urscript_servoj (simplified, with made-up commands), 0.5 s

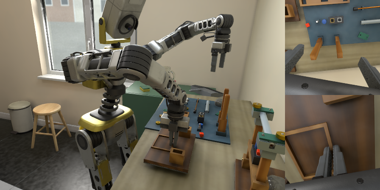R joints 104 5 -125 103 -82 55 -17, 360 6 49, 0 0 -100, 95 30 0, 6. L joints 144 60 -125 100 -64 99 -146, 400 330 329, 0 0 -100, 0 100 0, 110. Torso joints 466. Base. Camera 696 -662 532, -57 75 -34, 79 61 2
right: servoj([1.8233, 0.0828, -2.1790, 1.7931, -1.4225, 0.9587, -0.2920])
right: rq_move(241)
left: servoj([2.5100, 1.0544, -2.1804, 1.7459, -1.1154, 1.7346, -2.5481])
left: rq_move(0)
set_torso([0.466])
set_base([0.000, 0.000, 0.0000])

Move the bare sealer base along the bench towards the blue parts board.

right: servoj([1.7931, 0.0686, -2.2097, 1.7764, -1.4505, 0.9272, -0.2814])
right: rq_move(254)
left: servoj([2.5100, 1.0539, -2.1804, 1.7450, -1.1150, 1.7351, -2.5485])
